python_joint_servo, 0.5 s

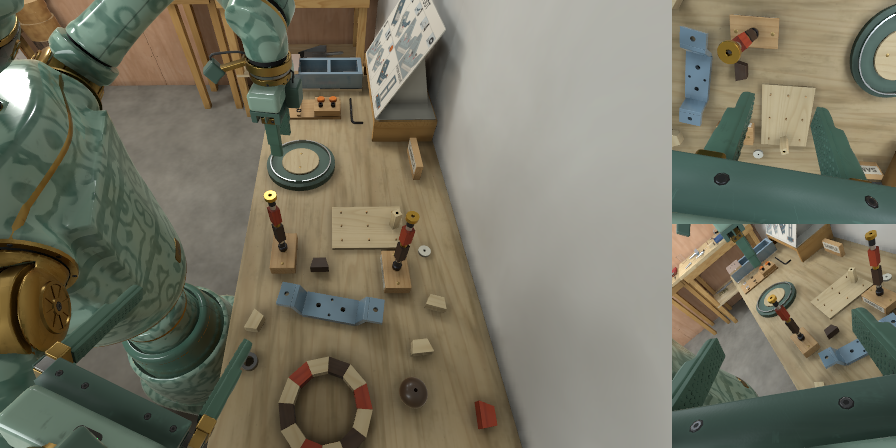R joints -2 51 73 136 -85 111 -31, 261 -328 392, 54 77 -33, 73 -63 -28, 110. L joints 129 13 -101 92 -91 105 -165, 425 11 319, -1 0 -100, 45 89 0, 50. Torso joints 337. Base. Camera 367 -473 705, 19 56 -81, 95 -32 0
right.servo_j([-0.026, 0.883, 1.282, 2.379, -1.482, 1.941, -0.532])
right.gripper.move(0.110)
left.servo_j([2.259, 0.220, -1.760, 1.600, -1.593, 1.838, -2.883])
left.gripper.move(0.050)
torso.move(0.337)
base.move(0.000, 0.000, 0.000)

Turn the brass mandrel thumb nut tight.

left.servo_j([2.262, 0.222, -1.764, 1.595, -1.594, 1.843, -2.883])
